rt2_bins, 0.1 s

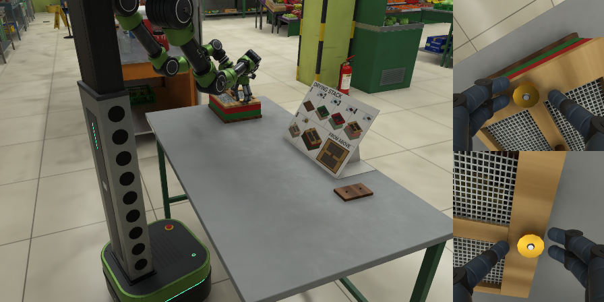R 606 63 113, 0 0 -100, 3 -100 0, 44, tips 0 -31 146, 12 30 147, -12 30 147. L 669 285 113, 0 0 -100, 68 -73 0, 44, tips 0 32 146, 12 -30 147, -12 -30 147. Base. Camera -498 -1351 746, 51 72 -46, 81 -58 -1

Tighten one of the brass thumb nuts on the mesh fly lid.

0 128 128 128 128 128 128 185 128 130 128 128 126 128 128 126 128 128 128 128 128 128 128 182 128 125 128 128 130 128 128 130 128 128 128 128
